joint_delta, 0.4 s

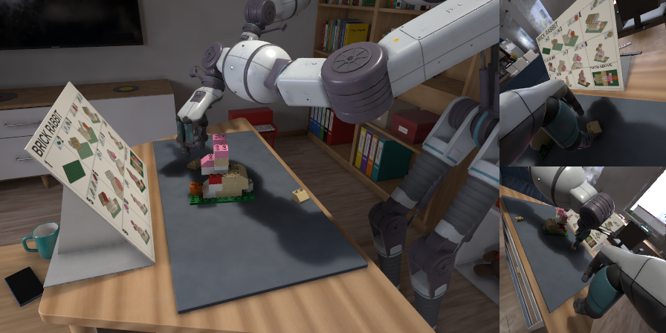R joints 110 96 -109 124 81 -36 -4, 510 -437 180, 0 0 -100, 85 52 0, 25, tips 21 27 153, 22 89 155, 9 54 92. L joints 82 -5 -82 70 22 -106 111, 727 -212 72, 2 3 -100, -73 -68 -3, 25, tips 21 -26 153, 22 -89 155, 9 -54 93. Torso joints 486. Camera 864 662 471, -29 -84 -47, -95 32 1

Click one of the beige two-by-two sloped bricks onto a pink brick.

R500500500500501500499499t500500500i500499500m500501499 L510493482485516512519501t500500500i500500500m500500500
